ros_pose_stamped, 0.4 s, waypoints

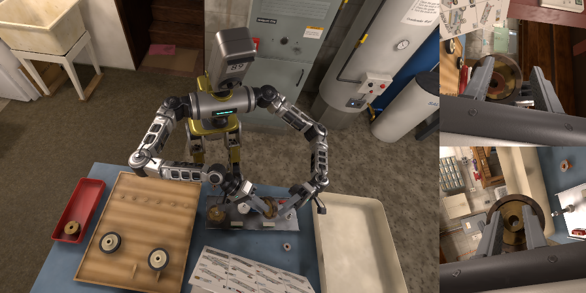R 567 30 230, 63 69 -36, -19 -32 -93, 26. L 585 100 238, 36 -92 14, -13 10 99, 48. Base. Camera 776 -221 1014, -53 17 -83, 23 97 5
right_pose: {position: {x: 0.5665, y: 0.0302, z: 0.2301}, orientation: {x: -0.780, y: 0.269, z: -0.225, w: 0.518}}
right_gripper: {position: 0.0257}
left_pose: {position: {x: 0.5853, y: 0.1000, z: 0.2378}, orientation: {x: 0.649, y: 0.094, z: 0.171, w: 0.736}}
left_gripper: {position: 0.0479}
base: {forward: 0.0000, left: 0.0000, turn_left: 0.000}

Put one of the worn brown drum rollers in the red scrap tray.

right_pose: {position: {x: 0.5755, y: 0.0172, z: 0.2444}, orientation: {x: -0.721, y: 0.385, z: -0.189, w: 0.544}}
right_gripper: {position: 0.0161}
left_pose: {position: {x: 0.5849, y: 0.0996, z: 0.2388}, orientation: {x: 0.645, y: 0.092, z: 0.171, w: 0.739}}
